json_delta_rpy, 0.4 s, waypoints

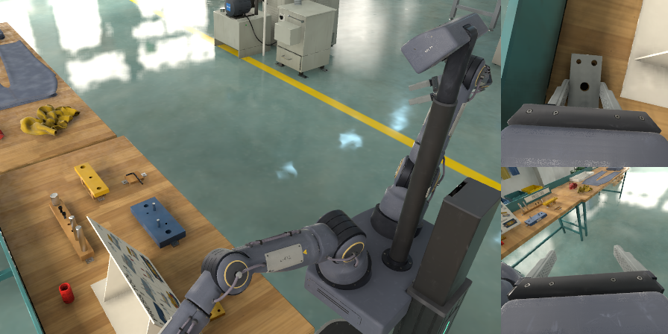R 271 -491 388, 78 45 -43, 50 -86 0, 110. L 191 820 25, 45 1 -89, 3 -100 0, 56. Base. Camera -372 951 1087, 59 -57 -58, -69 -73 2

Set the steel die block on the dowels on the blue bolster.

{"right": {"position": {"x": 0.0, "y": -1.2, "z": -0.3}, "rotation": {"roll": 0.1, "pitch": 0.0, "yaw": 0.0}}, "left": {"position": {"x": -0.8, "y": 0.6, "z": 150.7}, "rotation": {"roll": 0.2, "pitch": -0.1, "yaw": -0.9}, "grip": 0.42}, "base": {"forward": 0.1, "left": 0.0, "turn_left": 0.0}}
